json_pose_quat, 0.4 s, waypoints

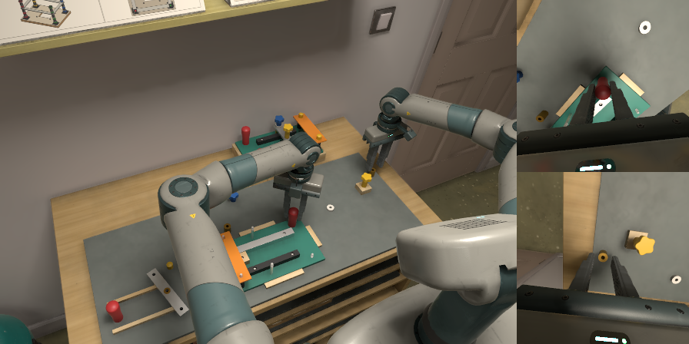R 669 -457 61, 0 0 -100, 0 100 0, 35. L 583 -101 73, 0 0 -100, -64 -76 0, 29. Base. Camera -33 321 1014, 62 -30 -72, -41 -91 3
{"right": {"position": [0.669, -0.457, 0.061], "rotation": [0.001, -0.002, -1.000, 0.001], "gripper": 0.035}, "left": {"position": [0.583, -0.101, 0.073], "rotation": [0.001, -0.939, 0.343, 0.002], "gripper": 0.029}, "base": [0.000, 0.000, 0.000]}

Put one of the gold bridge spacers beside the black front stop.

{"right": {"position": [0.669, -0.457, 0.052]}, "left": {"rotation": [-0.002, -0.921, 0.389, 0.001], "gripper": 0.023}}
